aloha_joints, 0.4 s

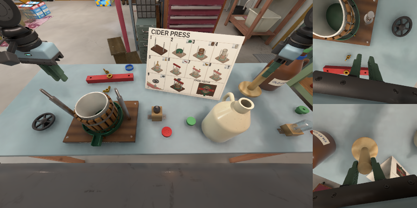R joints 129 57 -95 69 93 -94 -33, 583 -486 931, 0 -1 -100, -70 71 -1, 31. L joints -30 122 64 99 105 -88 32, 515 364 962, 0 1 -100, 7 100 1, 18. Torso joints 359. Base. Head 0 56. Camera 202 0 1248, 56 0 -83, 0 -100 0
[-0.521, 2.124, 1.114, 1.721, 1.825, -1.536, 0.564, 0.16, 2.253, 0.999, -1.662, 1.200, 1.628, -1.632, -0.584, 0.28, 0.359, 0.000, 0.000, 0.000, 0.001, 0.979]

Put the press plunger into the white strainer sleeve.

[-0.525, 2.123, 1.119, 1.721, 1.822, -1.538, 0.565, 0.16, 2.411, 1.071, -1.648, 1.445, 1.695, -1.778, -0.375, 0.00, 0.359, 0.000, 0.000, 0.000, -0.001, 0.979]
